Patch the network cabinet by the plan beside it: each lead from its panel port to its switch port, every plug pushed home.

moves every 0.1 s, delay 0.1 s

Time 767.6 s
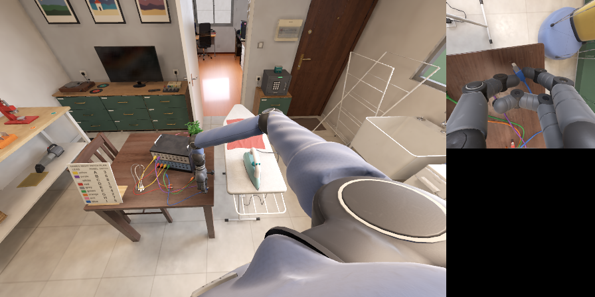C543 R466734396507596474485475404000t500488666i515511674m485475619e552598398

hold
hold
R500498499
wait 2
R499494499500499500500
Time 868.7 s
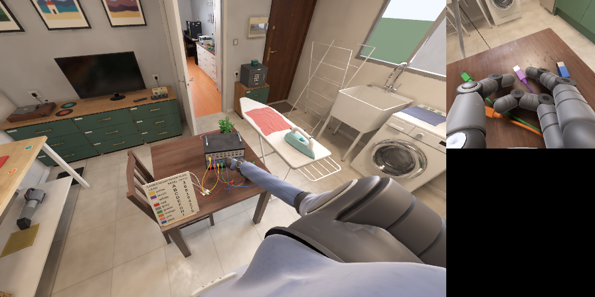C543 R558744436575565514502519402000t500478669i515518678m485475619e593666334

hold
hold
hold
R500501499500499500500
R500503499
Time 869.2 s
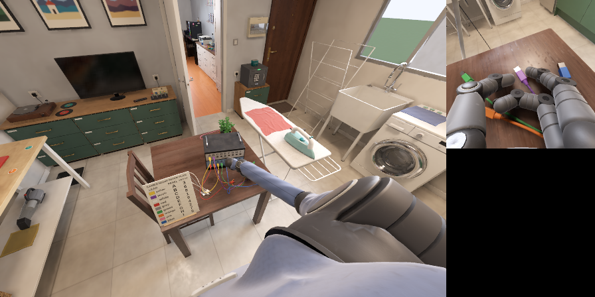C543 R559744436575565514503519402000t500478669i515518678m485475619e594666335

Rt500501499
Rt500503497
Rt500502497
Ri500501501
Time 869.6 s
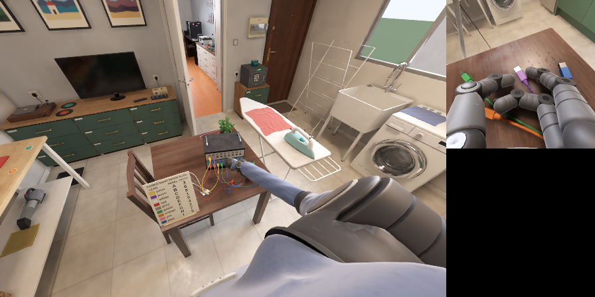C543 R559745437575565515503519402000t500479666i515518677m485475619e594666335

Rt500511497i500489498
Rt500509500i500482492
Rt500507502
Rt500508502i500487493
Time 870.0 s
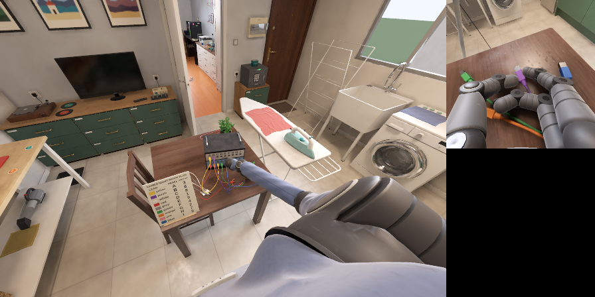C543 R559745437575565515503519402000t500485666i515511675m485475619e594666335

Rt500512500
Rt500515497
Rt500516494
Rt500514493
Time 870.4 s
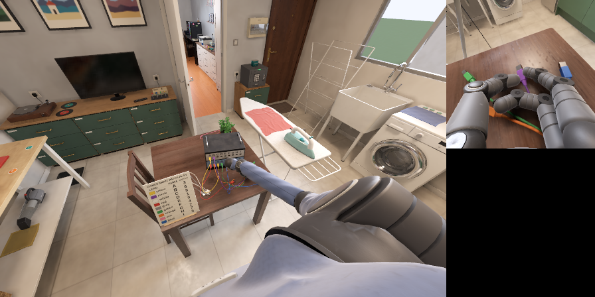C543 R558744437575565515503519402000t500488668i515514676m485475619e594666335

Rt500511494
Rt500507495
Rt500505496
Rt500503496
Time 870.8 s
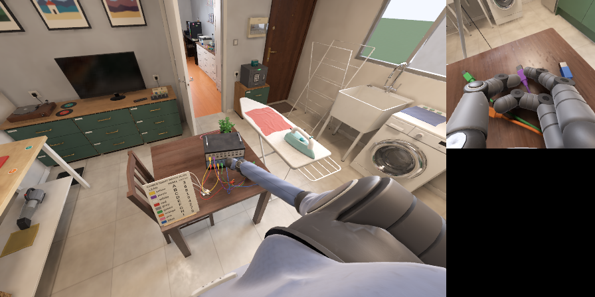C543 R559744437575565515503519402000t500488667i515514676m485475619e594666335

Rt500503496
Rt500504496
R500499498502498501500t500507495
R498495498504495502500t500511494
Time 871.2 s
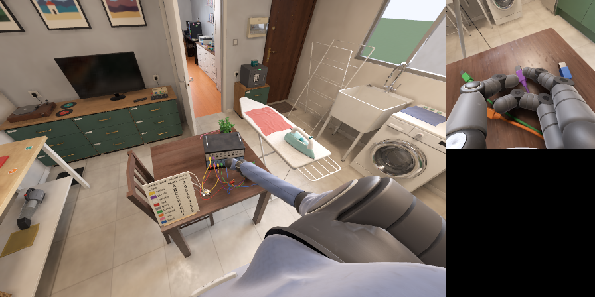C543 R559744437574565516504520402000t500486665i515512675m485475619e595666335

R496487497508490505500t500514493
R494480496511486509500t500516492
R492476494513483512500t500518492
R489474494514480513500t500518492
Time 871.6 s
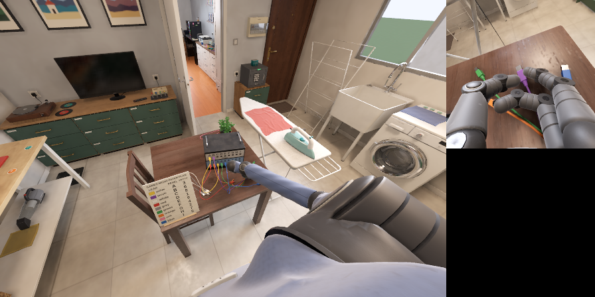C543 R556738435562569539518535408000t500489665i515515676m485475619e612658331

R485474493510477511500
R480476493505473508500t500513492
R474479492501472505500e538444523
R471481492500471503500e527443528
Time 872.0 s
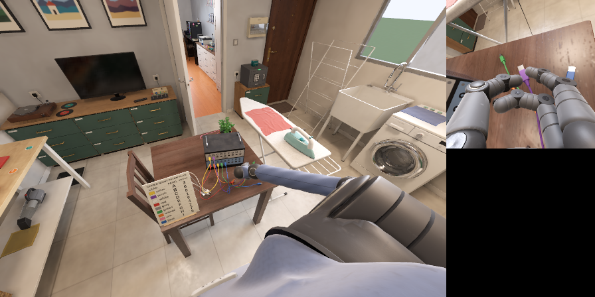C543 R547729433535570563545547424000t500492666i515518677m485475619e632634340

R466485491499471501500e518447529
R465489491499471500500e510456526
R463493492499472500500
R462497493499472500500
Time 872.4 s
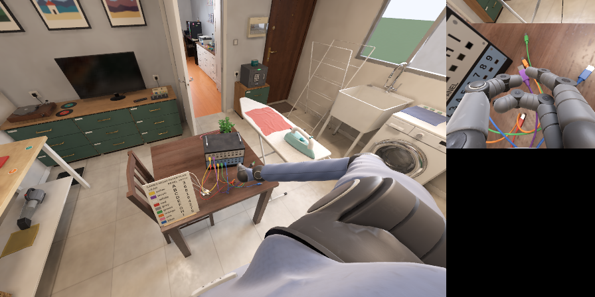C543 R532725430508570571572545447000t500492666i515518677m485475619e636616352

R462500495500473499500
R462501497500473498500
R465503505500477499500
R469504515500482500500
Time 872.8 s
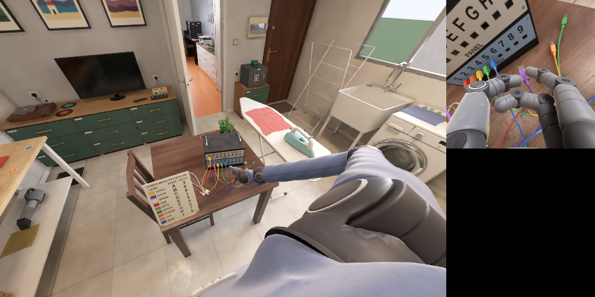C543 R516726430484571569587543476000t500492666i515518677m485475619e634614355

R478505526500490500500
R487504531
R493503525
R497500514
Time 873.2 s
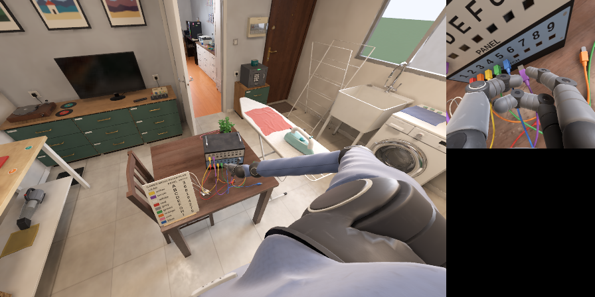C543 R510729441479571567589543483000t500492666i515518677m485475619e629617358

R499499506
R499499502
hold
R500498500
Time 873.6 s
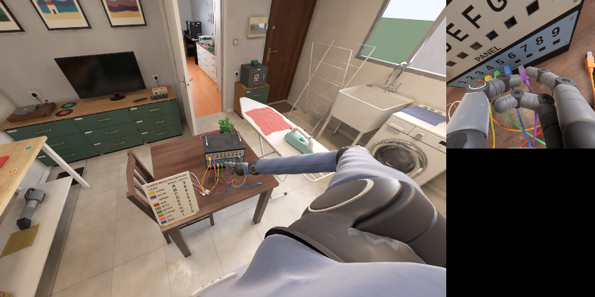C543 R509729443478571567589543484000t500492666i515518677m485475619e628617359

hold
hold
hold
R498499501500500496500
R496500503500501492500
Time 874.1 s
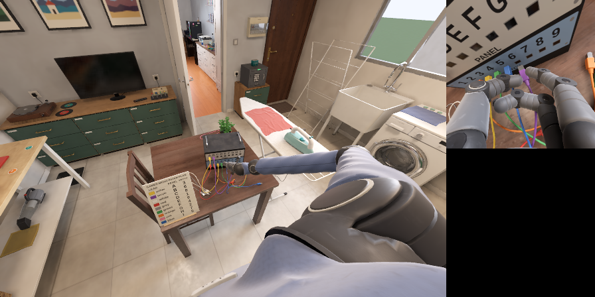C543 R509729443479571567589542484000t500492666i515518677m485475619e628618359

R494500504500501490500
R495499504500501491500
R497498502499501494500
R499499500499501497500
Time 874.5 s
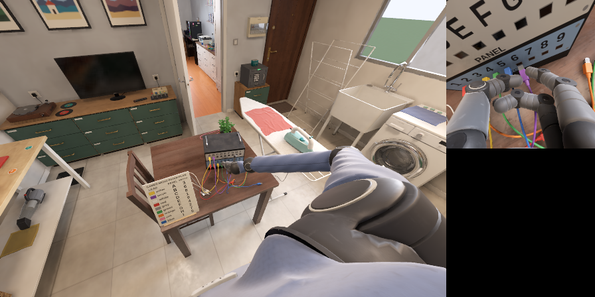C543 R508730445488573567594531483000t500492666i515518677m485475619e623621361

hold
hold
hold
R499498500500501498500
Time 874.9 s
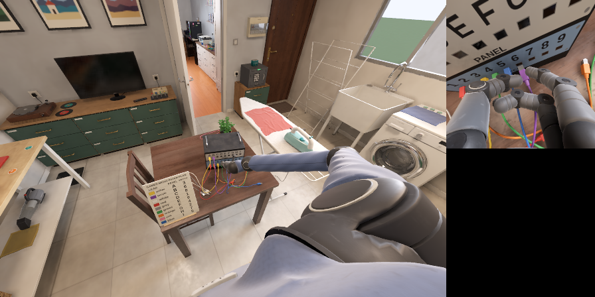C543 R508730445490574567594529482000t500492666i515518677m485475619e622621361

R498498502
R498498502500501498500
hold
R499498500
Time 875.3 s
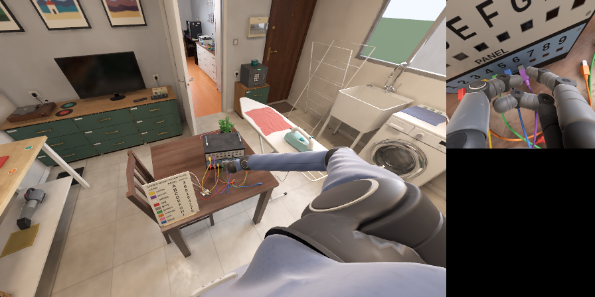C543 R508730446493574567594527481000t500492666i515518677m485475619e621622362

hold
hold
R500499500
hold
